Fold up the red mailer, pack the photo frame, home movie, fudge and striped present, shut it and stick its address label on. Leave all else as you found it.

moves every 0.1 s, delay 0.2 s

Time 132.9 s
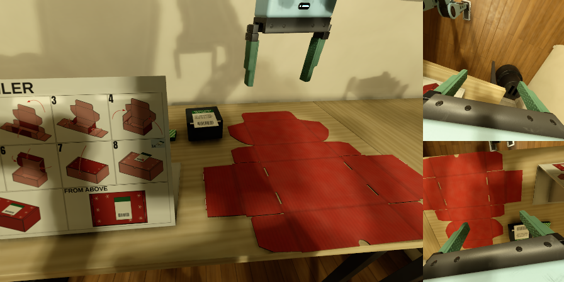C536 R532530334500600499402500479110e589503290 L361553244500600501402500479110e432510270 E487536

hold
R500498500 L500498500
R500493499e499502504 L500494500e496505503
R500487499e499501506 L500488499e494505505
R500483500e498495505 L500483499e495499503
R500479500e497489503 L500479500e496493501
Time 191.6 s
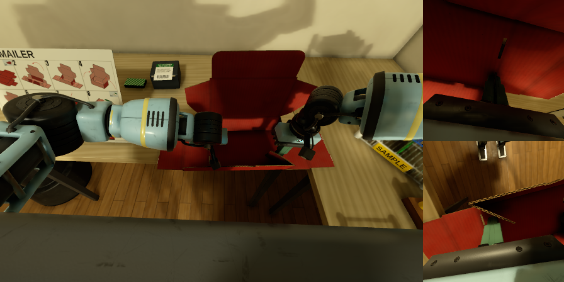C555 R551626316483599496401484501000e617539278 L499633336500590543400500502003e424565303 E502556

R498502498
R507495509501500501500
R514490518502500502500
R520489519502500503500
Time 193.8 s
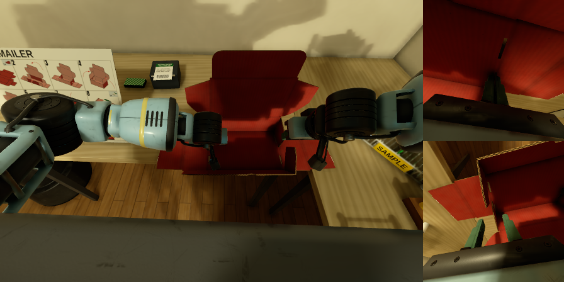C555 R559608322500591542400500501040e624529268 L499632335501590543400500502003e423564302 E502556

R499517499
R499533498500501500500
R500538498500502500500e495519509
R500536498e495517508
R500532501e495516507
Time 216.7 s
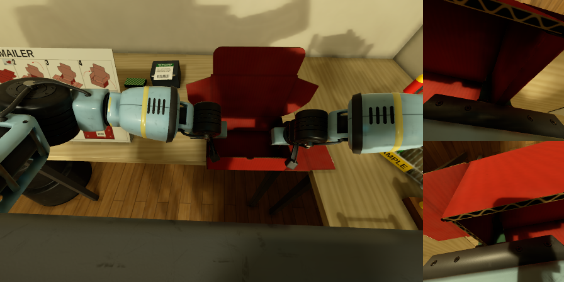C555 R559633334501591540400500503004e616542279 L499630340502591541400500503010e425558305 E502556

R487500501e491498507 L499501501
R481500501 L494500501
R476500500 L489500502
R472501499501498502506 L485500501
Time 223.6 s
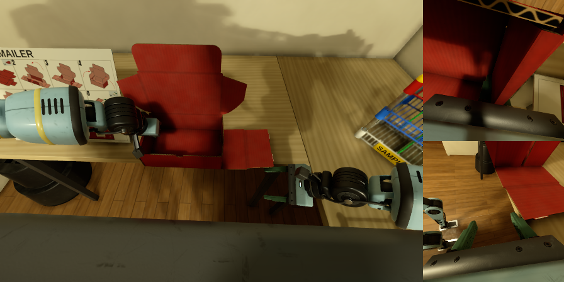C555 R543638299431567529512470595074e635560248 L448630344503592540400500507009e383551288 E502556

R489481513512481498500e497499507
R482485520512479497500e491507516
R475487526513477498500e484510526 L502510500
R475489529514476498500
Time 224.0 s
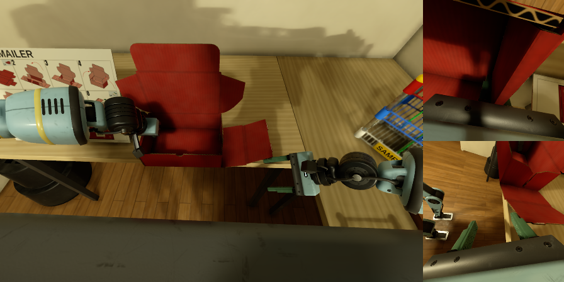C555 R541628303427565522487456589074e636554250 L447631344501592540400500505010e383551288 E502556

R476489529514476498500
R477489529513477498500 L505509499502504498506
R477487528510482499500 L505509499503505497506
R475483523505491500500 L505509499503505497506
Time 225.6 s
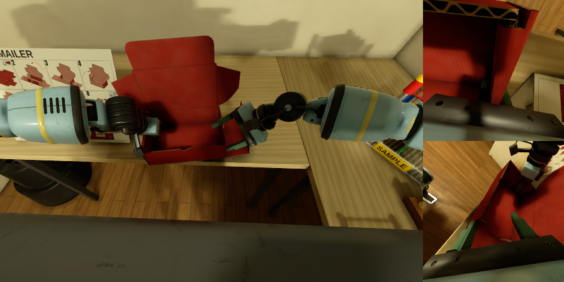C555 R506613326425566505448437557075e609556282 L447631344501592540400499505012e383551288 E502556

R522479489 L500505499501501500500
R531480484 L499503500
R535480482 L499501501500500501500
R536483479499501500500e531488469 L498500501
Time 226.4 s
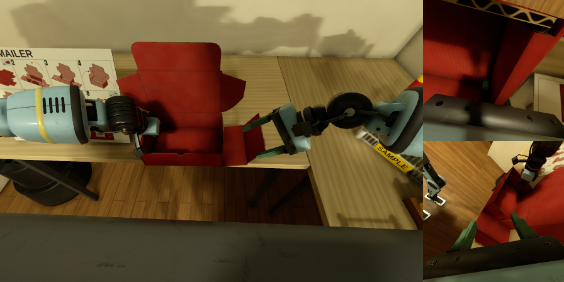C555 R528603311425566509454439565074e628548264 L448630344502592540400499505009e383551288 E502556

R523525462488520502500 L500501498501500500500
R521526464488521502500 L500501497
R510528474488520502500 L501501497501501500500
R497531486488519503500 L501500498
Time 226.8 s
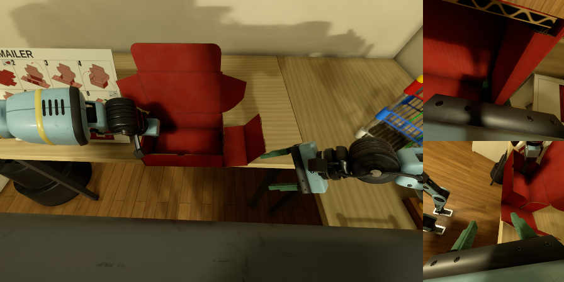C555 R537614295428566520480452585074e637549247 L448630343502591541400500505009e383551287 E502556

R486534497488518504500
R481533503489516504500 L500501499501500500500
R487521503493511503500
R496507501
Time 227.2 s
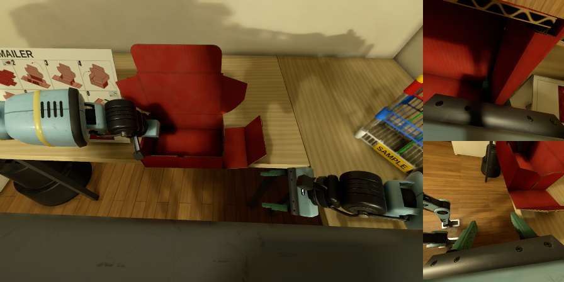C555 R535628289431567528507468594074e638558243 L448630342502591541400500506009e383552287 E502556

hold
hold
R495516504498500500500 L500501497
R488530508 L500501494
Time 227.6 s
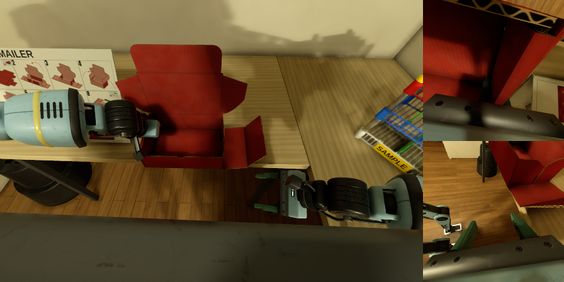C555 R533631290432567530514472595074e636564245 L448630342502591542400500506009e382552287 E502556

R482531511498500501500 L500503496
R480524514e481521520 L500504498
R484513518e484511521 L500506499
R489502520e488502518 L500508499
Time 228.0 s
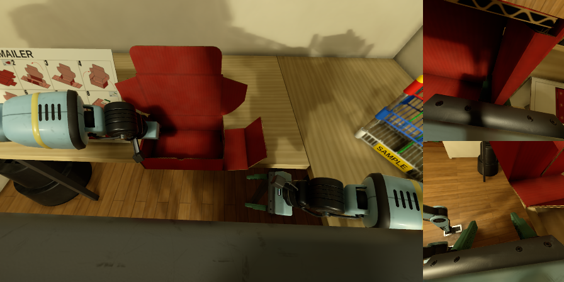C555 R527642294431567528514475596074e631572250 L448630341502591541400500506009e382552287 E502556

R494498514e493499511
Re498499504
hold
hold
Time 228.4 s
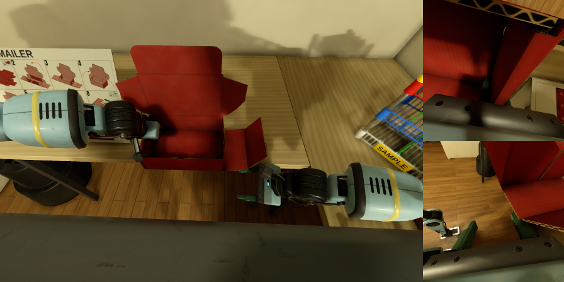C555 R523644300431567528514475596074e625574258 L448630340502592540400500506009e382552287 E502556

hold
hold
R501491501502498499500
R503481502505495498500 L499508499
R503478505509487498500
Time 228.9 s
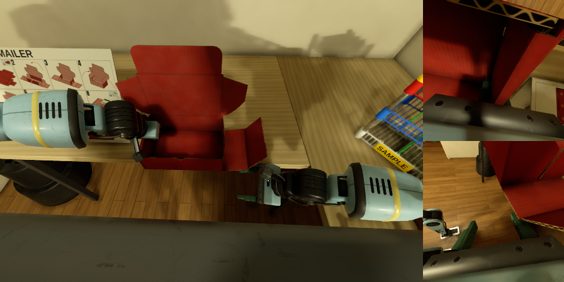C555 R523643300431567528514474596074e625574258 L448630340502592540400500506009e382552287 E502556

R503481508512481497500 L499509499
R502486509510484498500
R500492507506489499500e494475517
R499495506505491499500e492480515
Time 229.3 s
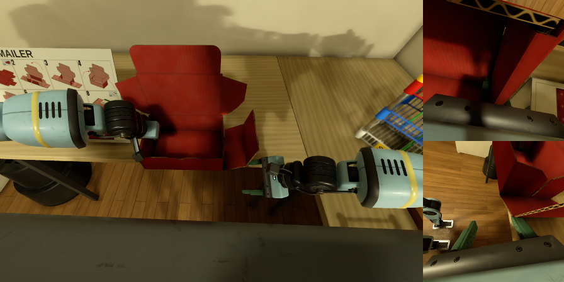C555 R525635302428566523494460592074e626563262 L448630340503592540400500506009e382552287 E502556

R498496506505491499500e490477517
R499496507505492499500e494486510
R500496508505491499500e502505497
R499494510507488499500e505519490
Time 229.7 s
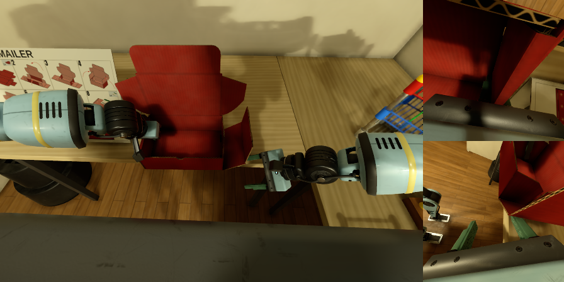C555 R525633305426565519482454587074e623552270 L448631341502592540400500505009e382552287 E502556

R499492512509485499500e504521490
R499492514510483499500
R497491518512481499500
R493490519511483500500
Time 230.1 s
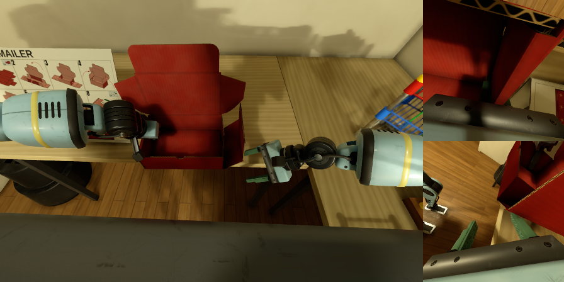C555 R525630309425565512464445576074e624557267 L448631341503592540400501505009e382552287 E502556

R489490518508488500500
R486489515504494500500
R485487513502498500500
R486485512
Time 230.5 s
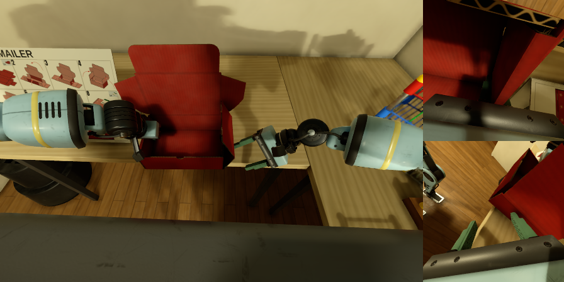C555 R522626317423564504449436558074e621562270 L448631341502592540400500505009e382552287 E502556

R486484510
R484485509
R483488508500500499500
R482489508
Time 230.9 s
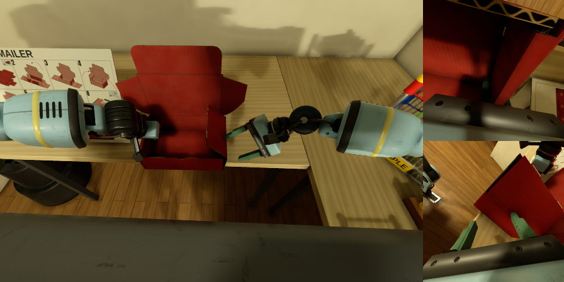C555 R515619321423564504449435557074e617560275 L448631340502592540400500506009e382552287 E502556

R481489508500500498500e485488514
R484491506e487489512
Re494495506
R499501501500500500500
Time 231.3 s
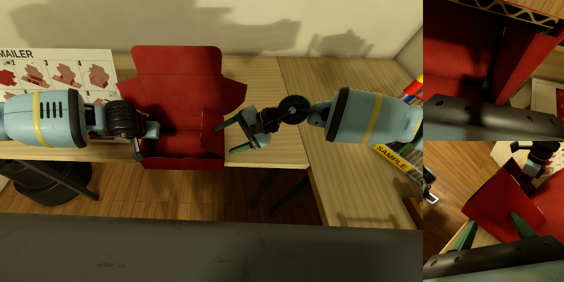C555 R509615324424565504448436557074e611556280 L448631341502592540400500506009e382552287 E502556

hold
hold
hold
R497502501506494493495
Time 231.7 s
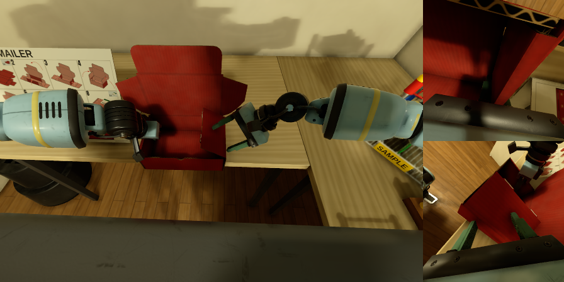C555 R507613325425566504447436556074e610554282 L448630340502592540400500506009e382552287 E502556

R495504502512488486500
R494504503514487484495
R495505504514487484495
R496506505513486483495
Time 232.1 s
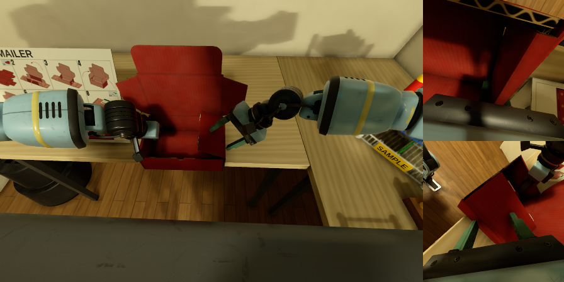C555 R506614326433575504433438542067e606551285 L448630340502592540400500506009e382552287 E502556

R497507506512486482495
R498507507511486482495e470479513
R498507508511487482495e470480511
R499509512512493480495
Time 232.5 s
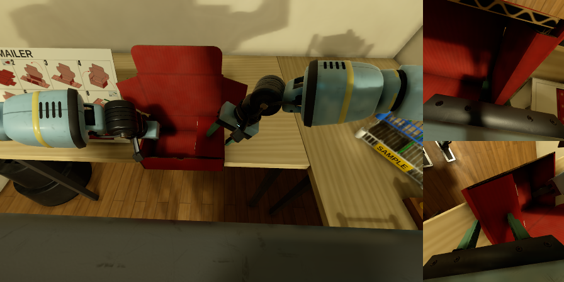C555 R504617328454588507413453515057e596542291 L448630340502592540400500506009e382552287 E502556

R500513515513499480495
R501516517514503481495
R501517518514504483494
R502519518515505486500
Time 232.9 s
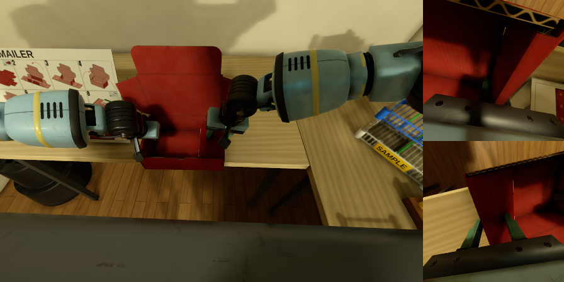C555 R504621333480596521402480501048e582535296 L448631341502592540400500505009e382552287 E502556

R502520517515504489495
R503514510510503494500
R504508504503501498495
R506504501
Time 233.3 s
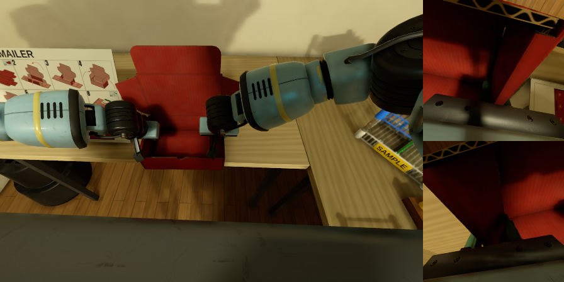C555 R505628340501591541400499504040e567534299 L448631341501592540400500504009e382552287 E502556

R506502500500500500495
R506501500
R506501501500501500495
hold
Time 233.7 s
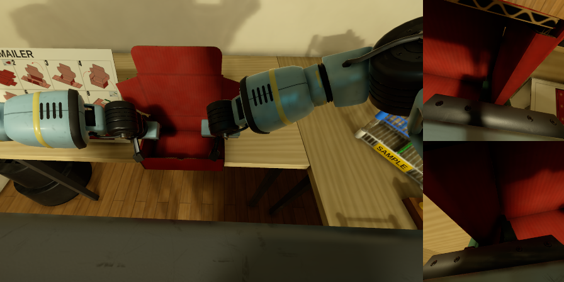C555 R507629339501591542400500504031e567535299 L448631340502592540400500506009e382552287 E502556

R505501502500501499495
hold
R504501501
R504501501500500498495
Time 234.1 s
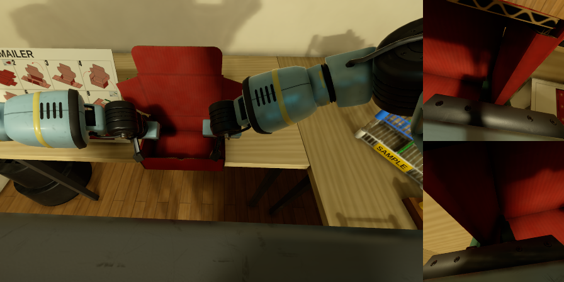C555 R508629340500591542400498504026e569535299 L448631340502592540400500506009e382552287 E502556

hold
hold
R503501501500501498495
hold
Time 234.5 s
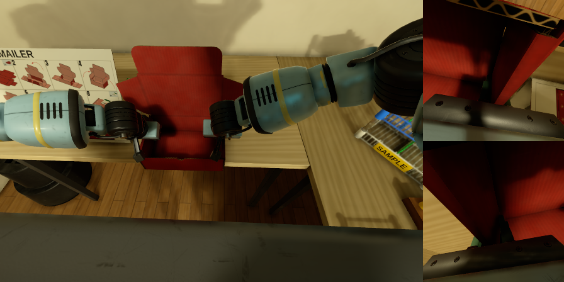C555 R508629339500591542400498504023e569535299 L448631340502592540400500506009e382552287 E502556

hold
hold
R502501502500500498495
hold
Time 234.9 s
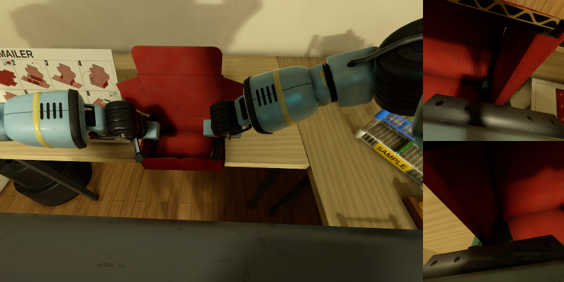C555 R508629339501591543400498505021e569535298 L448631340502592540400500506009e382552287 E502556

hold
hold
R501502501499500498495
hold
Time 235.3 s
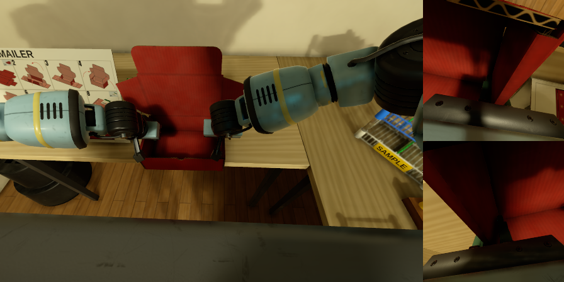C555 R508629340501590543400499504019e569535298 L448631341502592540400500505009e382552287 E502556

R501502500500500499505
R500501500500499502500
R499501500500498504505
R497501500500497504505
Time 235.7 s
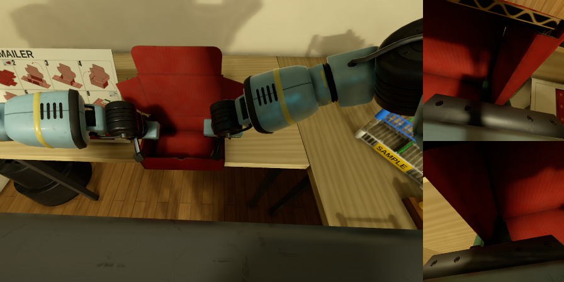C555 R509629340500591543400498504016e569535298 L448631341502592540400500505009e382552287 E502556

R496501500500498503505
R496501500499500498505
R495501500499503493500
R495501500499504491505
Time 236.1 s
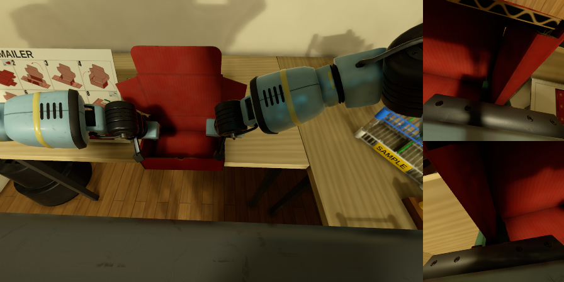C555 R509629340497590543400495503013e572535298 L448631341502592540400500505009e382552287 E502556

R496501499499504492500
R497502499500503495500
R497502500500501499505
R496502500500499501505
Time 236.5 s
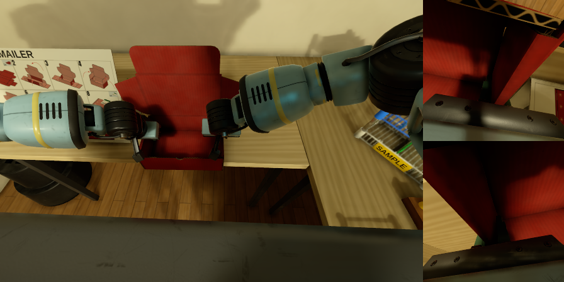C555 R509629340505590542400503506014e567535299 L448631341502592540400500505009e382552287 E502556

R496501500500499502500
R496501500499499501505
R496501500499500500505
hold
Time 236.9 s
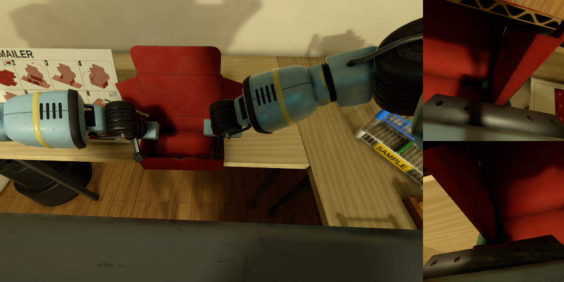C555 R509629340502590542400500505009e568535299 L448631341501592540400499505009e382552287 E502556

hold
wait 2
R497503500500500500509
R497505500
R498507500e495502501
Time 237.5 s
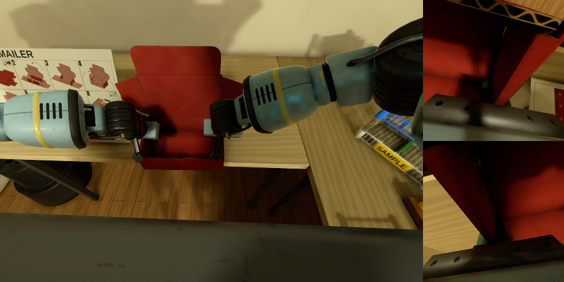C555 R509629340502591542400500504009e569535299 L448631341501592540400499505009e382552287 E502556

R499508500
R499509499
R499508500
R499509500
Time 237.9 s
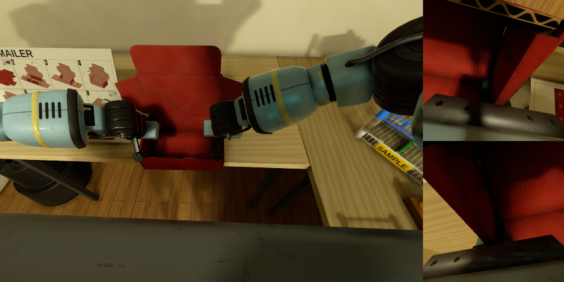C555 R509630340502590543400500504010e568535299 L448630340502592540400500505009e382552287 E502556

R499510500
R499511501
R499512501
R499513502
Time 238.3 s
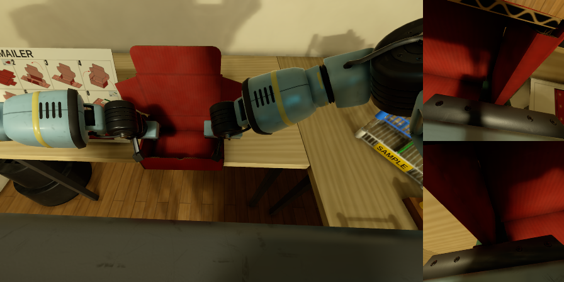C555 R509631340502591542400500504010e568535299 L448630341502592540400499505009e382552287 E502556

R499514502
hold
R500514502
hold
